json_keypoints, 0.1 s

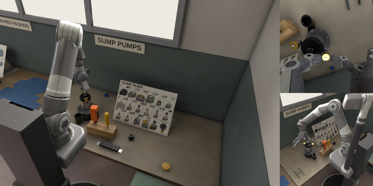R 528 201 198, 0 -1 -100, 43 90 -1, 22, tips 0 -24 158, 30 124 157, 0 22 160, -30 125 157. Base. Camera -397 -571 1029, 76 28 -59, 37 -93 4
{"arm": {"points": [527.7, 202.4, 318.0, 519.1, 182.1, 198.1, 537.4, 220.3, 197.8], "thumb": [0.0, -23.9, 157.6], "index": [30.3, 124.4, 157.1], "middle": [0.0, 21.7, 159.8], "ring": [-30.3, 125.2, 156.6]}, "base": [0.0, 0.0, 0.000]}

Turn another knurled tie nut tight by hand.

{"arm": {"points": [526.6, 201.6, 317.8, 527.6, 179.5, 198.0, 527.4, 222.1, 197.7], "thumb": [0.0, -23.7, 157.7], "index": [30.3, 124.5, 157.0], "middle": [0.0, 21.8, 159.7], "ring": [-30.3, 124.7, 157.2]}, "base": [-0.2, 0.0, 0.000]}
